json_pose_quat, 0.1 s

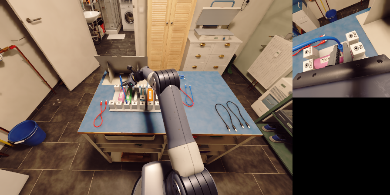R 676 348 121, 10 81 -57, 99 -11 3, 12. Base. Camera 21 156 692, 68 1 -74, 2 -100 0
{"arm": {"position": [0.676, 0.348, 0.121], "rotation": [0.301, -0.655, -0.597, -0.352], "gripper": 0.012}, "base": [0.000, 0.000, 0.000]}

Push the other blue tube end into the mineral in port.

{"arm": {"position": [0.681, 0.348, 0.121], "gripper": 0.000}}
